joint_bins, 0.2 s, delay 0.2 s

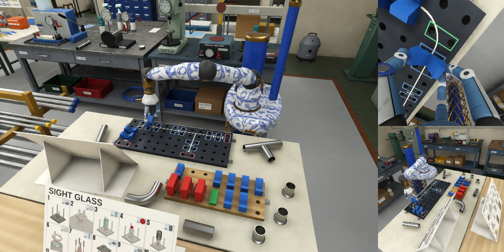R joints 36 65 -65 76 66 76 75, 291 -525 57, 13 0 -99, -99 -2 -13, 51, tips 0 -75 146, 8 8 148, -10 9 149. Torso joints 537. Base. Camera 1293 -19 818, -77 -21 -60, -26 97 -1

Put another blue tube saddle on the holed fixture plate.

130 130 130 125 129 129 129 64 128 128 128 128 128 128 128 128 128 128 128 128 128
